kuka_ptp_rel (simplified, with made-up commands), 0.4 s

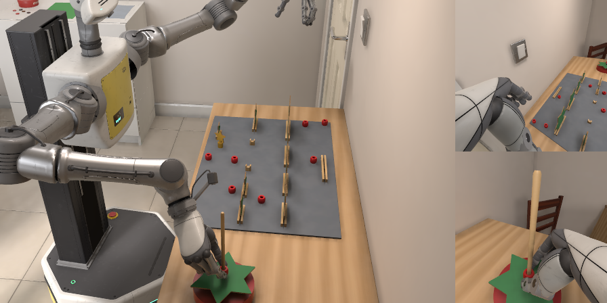R joints 70 104 -74 104 -121 63 -60, 585 -587 76, 49 10 -87, 18 -98 0, 8, tips 16 34 134, 17 67 135, 7 49 67, -11 46 60. L joints 77 66 -18 81 106 -100 19, 639 330 350, -22 -37 -90, -86 52 0, 104, tips 9 10 133, 25 -112 135, 6 -113 135, -11 -113 131. Torso joints 531. Base. Camera 749 -1334 893, -16 82 -55, 98 19 -1

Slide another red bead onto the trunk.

R: PTP_REL {A1 -0.52, A2 -0.28, A3 -0.21, A4 0.01, A5 -0.57, A6 -0.44, A7 0.65}
R: GRIP(7.1)
R: SET_thumb({thumb_x -0.8, thumb_y -9.5, thumb_z 2.7})
R: SET_index({index_x -0.7, index_y 7.5, index_z 1.4})
